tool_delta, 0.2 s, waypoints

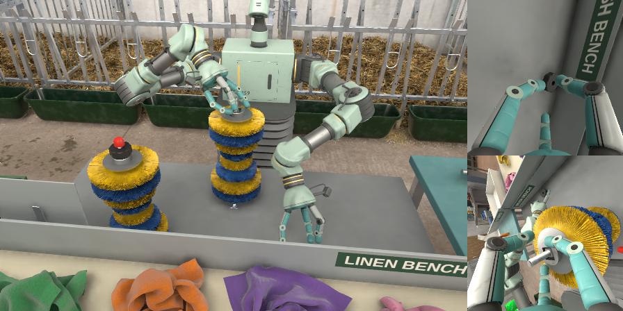R -7 470 923, 51 69 -52, -21 68 70, 52, tips 0 -28 147, 6 4 146, -59 32 149. L 211 752 682, 24 70 -68, 59 -66 -47, 59, tips 0 28 147, 7 -4 147, -66 -38 147. Base. Camera 807, 0 57 82, 100 0 0

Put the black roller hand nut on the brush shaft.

R500501501500500500506t500500500i503507502m498501500 L500500500500500500501t500500500i500501500m500500500 B500500500
